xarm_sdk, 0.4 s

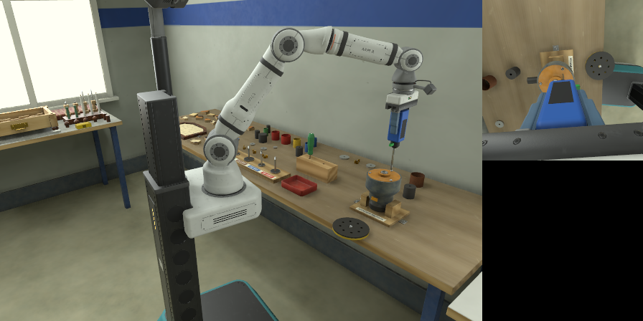R 569 -308 1110, 1 -1 -100, -99 -17 -1, 42. Base. Camera -399 -1061 1484, 41 82 -39, 89 -46 -4
arm.set_servo_cartesian([569.3, -308.4, 1109.5, -179.7, -0.4, -80.2])
arm.set_gripper_position(323)
base.move(0.0, 0.0, 0.0)

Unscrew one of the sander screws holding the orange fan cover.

arm.set_servo_cartesian([569.2, -312.3, 1094.0, -179.7, -0.5, -80.1])
arm.set_gripper_position(247)
base.move(0.2, 0.0, 0.0)
